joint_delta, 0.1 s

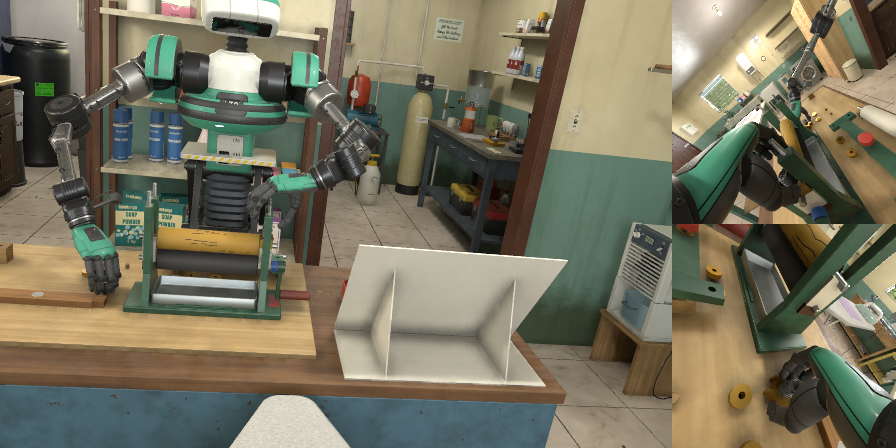R joints 47 48 -67 73 88 -39 -36, 534 -241 26, 1 -1 -100, 69 72 0, 39, tips 18 19 124, 21 74 125, 4 73 125, -13 72 122, -28 75 110. L joints 61 31 -51 57 112 -79 -78, 560 121 226, 1 -35 -94, -1 94 -35, 51, tips 15 -14 124, 21 -80 125, 4 -81 125, -13 -81 122, -27 -83 109. Torso joints 428. Base. Camera 1789 88 630, -94 14 -31, 11 99 12

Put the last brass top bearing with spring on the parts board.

R505511501517495492513511t495494501i500508501m500503501r500504500l501505500 L500500500500500500500499t500500500i500499500m500500500r500500500l500500500 B500500500
